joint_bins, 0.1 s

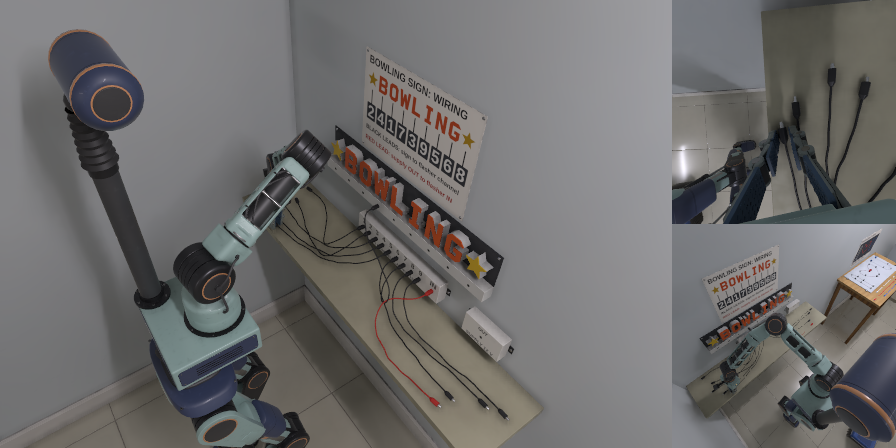R joints -7 60 49 100 -53 40 -22, 397 385 23, -4 17 -98, 98 21 0, 19. Torso joints 375. Base. Camera -145 -784 1205, 41 60 -68, 83 -56 1

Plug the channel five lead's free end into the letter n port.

128 128 128 128 128 128 128 33 128 128 128 128
